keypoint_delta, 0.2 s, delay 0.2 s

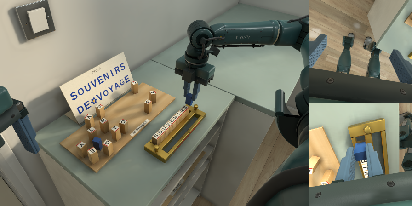R 132 471 583, 1 100 -1, 80 -1 -61, 19. L -200 275 158, 0 100 0, 39 0 92, 110. Base. Camera 558, 2 66 75, 100 -3 0

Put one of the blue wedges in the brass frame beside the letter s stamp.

R500536500504500497497500503 L500500500
